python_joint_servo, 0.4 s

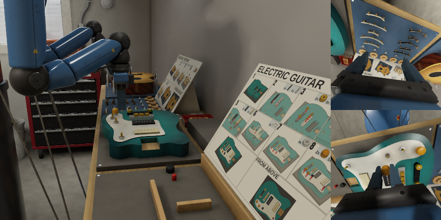R joints -28 -12 124 0 -113 36, 319 -89 996, 0 -1 -100, 14 99 -1, 24. L joints 21 -21 140 8 -98 -18, 352 286 1056, 37 0 -93, 0 100 0, 94. Torso joints 830. Base. Camera 151 -1036 1260, 32 90 -28, 94 -33 1
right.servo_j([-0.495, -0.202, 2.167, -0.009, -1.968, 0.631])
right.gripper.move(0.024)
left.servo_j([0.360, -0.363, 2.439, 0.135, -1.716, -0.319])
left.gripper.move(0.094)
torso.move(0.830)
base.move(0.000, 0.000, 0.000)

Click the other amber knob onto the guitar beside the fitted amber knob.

right.servo_j([-0.710, -0.156, 2.125, 0.003, -1.971, 0.851])
right.gripper.move(0.015)
left.servo_j([0.359, -0.363, 2.439, 0.135, -1.715, -0.318])
